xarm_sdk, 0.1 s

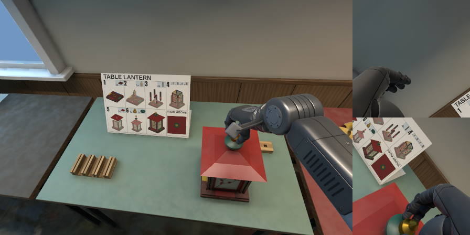R 398 -516 295, -1 0 -100, 99 17 -1, 18, tips 14 31 124, 25 64 125, 6 64 125, -10 40 59, -21 39 53. L 548 63 586, 47 -17 -87, -81 30 -50, 96, tips 15 12 123, 21 -106 124, 4 -106 125, -13 -107 122, -28 -104 102. Base. Camera 101 -330 750, 66 -4 -75, -13 -99 -6
right.set_servo_cartesian([398.3, -516.4, 295.1, -179.5, -0.1, 99.8])
right.set_gripper_position(160)
right.move_thumb(13.9, 30.8, 124.0)
right.move_index(24.7, 63.5, 125.1)
right.move_middle(6.2, 64.2, 124.8)
right.move_ring(-9.5, 39.7, 59.3)
right.move_little(-20.9, 39.0, 53.4)
left.set_servo_cartesian([548.4, 63.1, 585.6, -150.1, 0.2, -110.1])
left.set_gripper_position(850)
left.move_thumb(15.0, 12.0, 123.1)
left.move_index(21.1, -105.6, 124.2)
left.move_middle(4.0, -106.2, 125.3)
left.move_ring(-12.6, -106.9, 121.5)
left.move_little(-28.1, -104.4, 102.2)
base.move(0.0, 0.0, 0.0)

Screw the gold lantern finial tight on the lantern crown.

right.set_servo_cartesian([398.7, -514.8, 295.7, -179.9, 0.3, 79.8])
right.set_gripper_position(30)
right.move_thumb(17.9, 46.3, 119.5)
right.move_index(22.6, 54.0, 122.1)
right.move_middle(6.2, 56.7, 122.4)
right.move_ring(-9.6, 40.3, 57.6)
right.move_little(-20.7, 39.5, 52.3)
left.set_servo_cartesian([548.5, 63.0, 585.4, -150.1, 0.2, -110.1])
base.move(0.1, 0.1, 0.0)
